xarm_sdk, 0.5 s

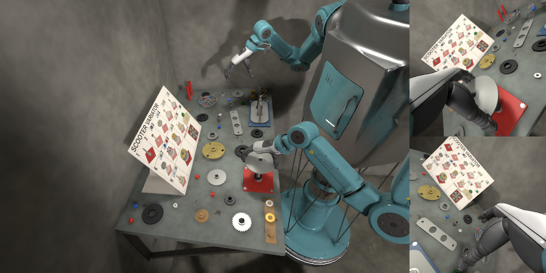R 342 -387 237, 0 0 -100, 100 -5 0, 96, tips 15 -12 123, 21 106 124, 4 106 125. L 353 51 115, 3 -2 -100, -87 50 -4, 96, tips 15 9 124, 21 -111 120, 4 -109 124. Base. Camera 538 545 757, 2 -73 -69, -99 9 -12
right.set_servo_cartesian([342.1, -387.4, 237.0, -179.9, 0.0, 87.2])
right.set_gripper_position(850)
right.move_thumb(15.0, -12.0, 123.1)
right.move_index(21.2, 105.6, 124.3)
right.move_middle(4.0, 106.3, 125.3)
left.set_servo_cartesian([353.1, 51.1, 114.9, -177.8, -0.1, -119.7])
left.set_gripper_position(850)
left.move_thumb(15.0, 8.7, 123.8)
left.move_index(21.1, -110.9, 120.4)
left.move_middle(3.7, -108.9, 123.5)
base.move(0.0, 0.0, 0.0)

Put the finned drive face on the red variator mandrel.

right.set_servo_cartesian([342.0, -387.4, 237.0, -179.9, 0.0, 87.2])
left.set_servo_cartesian([354.1, 50.6, 98.8, -177.9, -0.6, -119.7])
left.set_gripper_position(788)
left.move_thumb(15.0, -12.9, 127.2)
left.move_index(20.2, -98.4, 124.0)
left.move_middle(3.9, -99.9, 125.2)
base.move(0.0, 0.2, 0.0)
